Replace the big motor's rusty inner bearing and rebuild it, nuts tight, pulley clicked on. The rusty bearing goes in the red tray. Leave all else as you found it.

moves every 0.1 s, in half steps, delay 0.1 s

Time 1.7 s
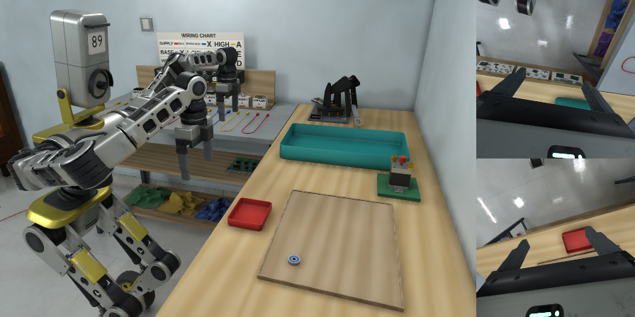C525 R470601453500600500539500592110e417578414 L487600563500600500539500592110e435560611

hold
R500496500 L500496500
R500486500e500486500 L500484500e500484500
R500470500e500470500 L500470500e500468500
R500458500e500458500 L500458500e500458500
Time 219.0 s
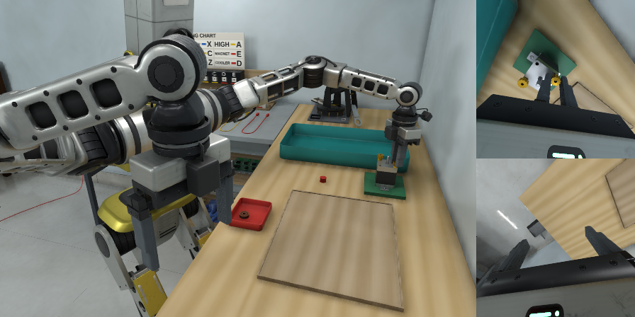C525 R482571339500600500568500573110e414539348 L617619489500600500512500401018e556554526

L500500500500498500514
L500500500500498500508
hold
hold
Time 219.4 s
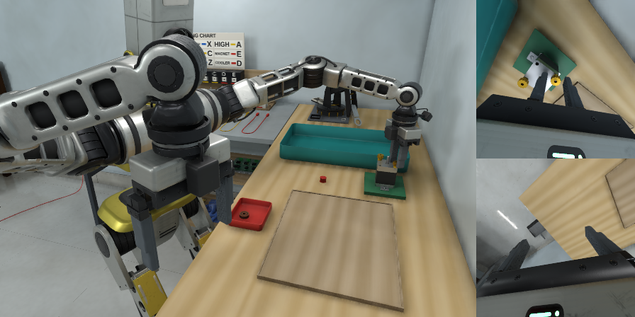C525 R482571339500600500568500573110e414539348 L617619489500600500513500401027e556554526

L500500500500492500500
L500500500500452500500
L500500500500406500500
L500500500500384500500
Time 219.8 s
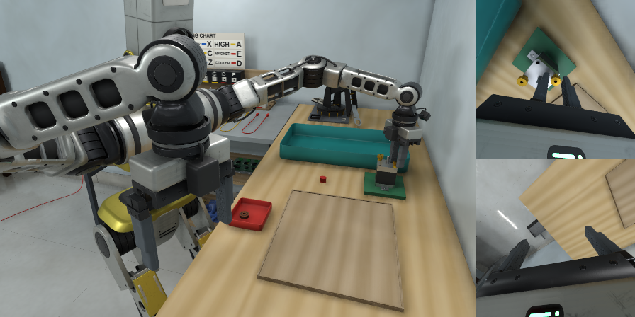C525 R482571339500600500568500573110e414539348 L617619489500600500528500404026e556553526

L500500500500380500500
L501498498500380500500
L500500500500380500500
L500500500500380500500
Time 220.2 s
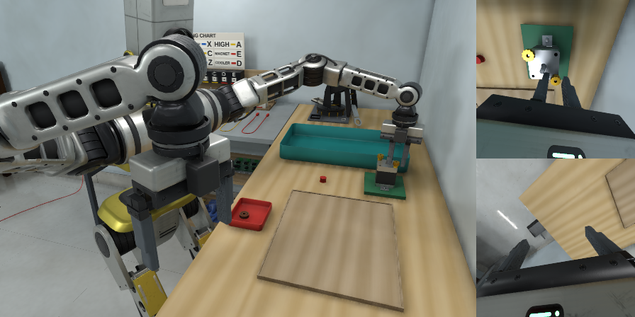C525 R482571339500600500568500573110e414539348 L617619489500600500592500460026e556552525

L498500499500380500500
L500500500500380500500
L500500500500380500500
L500500500500380500500
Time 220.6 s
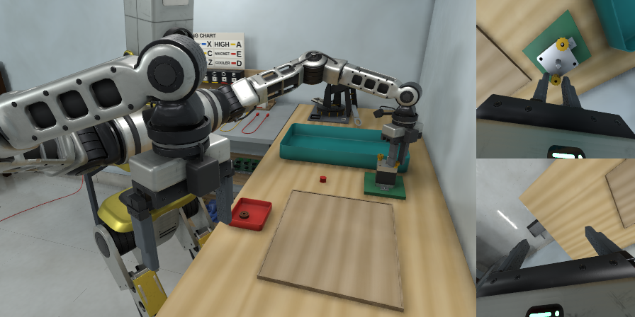C525 R482571339500600500568500573110e414539348 L617619489500600500588500547026e555550524

L500500500500380500500
L500500500500380500500
L500500500500380500500
L500500500500380500500
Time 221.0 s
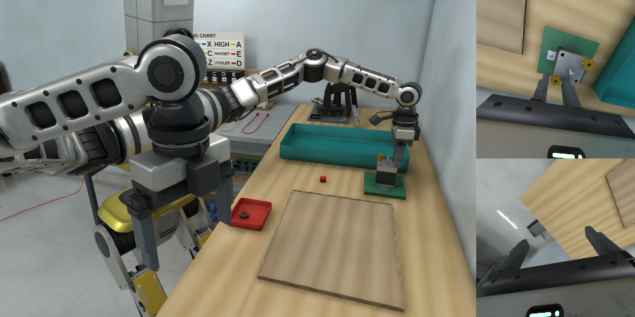C525 R482571339500600500568500573110e414539348 L617619489500600500507500600026e555547522

L500500500500380500500
L500500500500380500500e496482488
L500500500500380500500
L500498500500382500500
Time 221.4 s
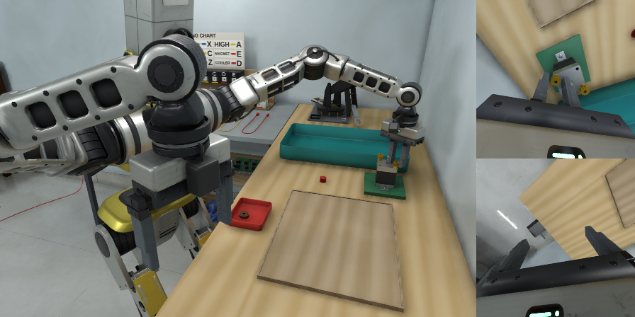C525 R482571339500600500568500573110e414539348 L617619489500600501426499567026e555544519

L500500500500382500500
L500500500500380500500
L500500500500388500500
L500500500501430498500
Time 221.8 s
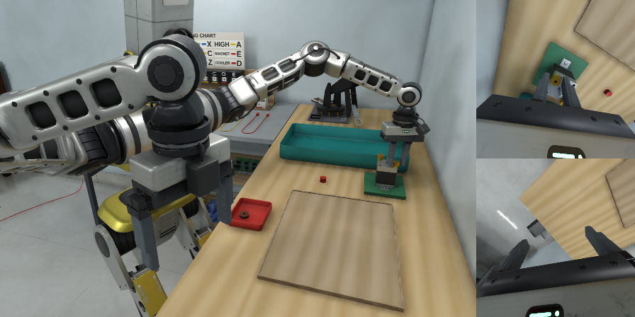C525 R482571339500600500568500573110e414539348 L617619489499600500401499485026e555542517

L500500500500474500500
L500500500500496500500
hold
L500500500500502500475
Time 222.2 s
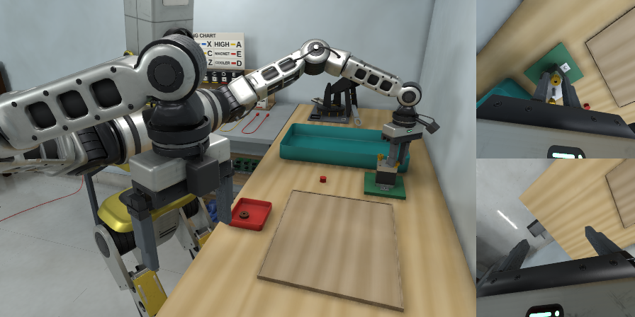C525 R482571339500600500568500573110e414539348 L617619489500600500406500465026e555541517

hold
hold
L500500500
L500500500500508500500
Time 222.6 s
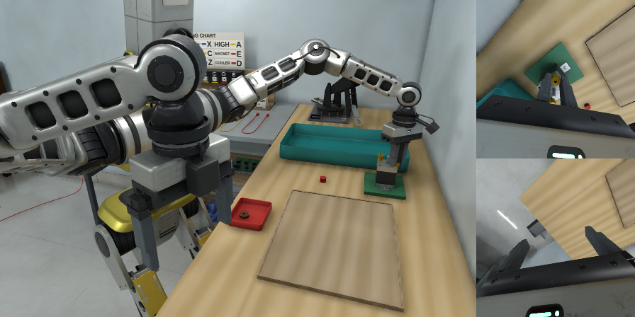C525 R482571339500600500568500573110e414539348 L617619489500600500406500465017e555541517

L500500500500550500500e501502503
L500500500500594500500
L500500500500614500500
L500500500500620500500
